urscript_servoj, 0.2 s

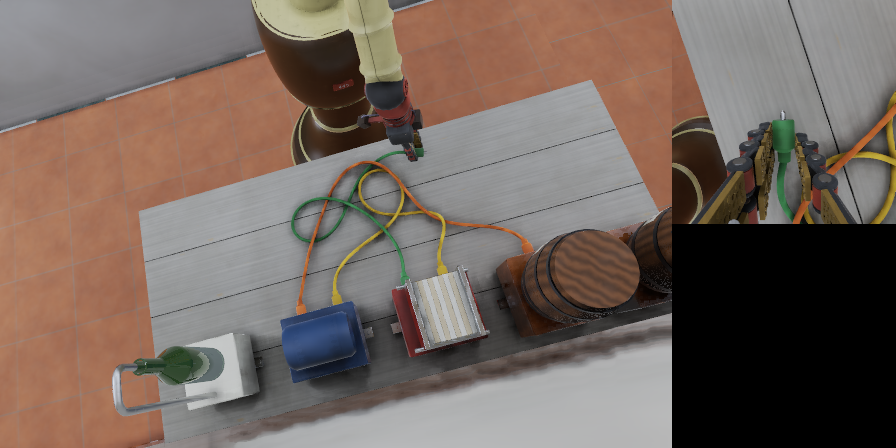R joints -8 4 54 99 34 20 -97, 474 113 75, 8 20 -98, 95 -30 1, 21. Torso joints 275. Base. Camera 943 -71 1119, -31 -5 -95, 26 96 -14
servoj([-0.1347, 0.0708, 0.9471, 1.7299, 0.5920, 0.3421, -1.6876])
rq_move(214)
set_torso([0.275])
set_base([0.000, 0.000, 0.0000])

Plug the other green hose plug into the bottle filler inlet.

servoj([-0.0156, 0.0692, 0.8829, 1.7510, 0.5178, 0.3920, -1.6042])
rq_move(254)
set_base([0.000, 0.000, 0.0002])
